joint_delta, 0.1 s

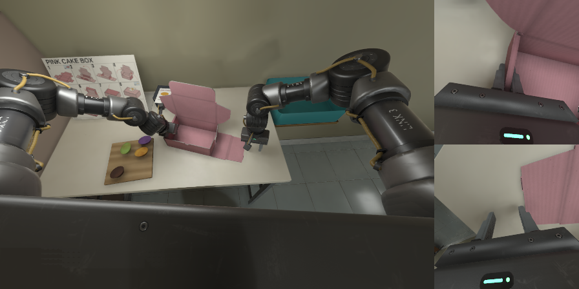R joints 86 11 -121 92 -67 -5 4, 477 -153 39, -3 -14 -99, 21 97 -14, 50. L joints 80 38 -122 100 -28 -35 -53, 573 249 31, 51 -11 -85, -21 -98 0, 9. Torso joints 824. Base. Head 3 60. Camera 113 1 683, 50 3 -87, 5 -100 0

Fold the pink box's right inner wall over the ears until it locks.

R500498500494500503497500 L477505490489563484451499 T499 B500500500
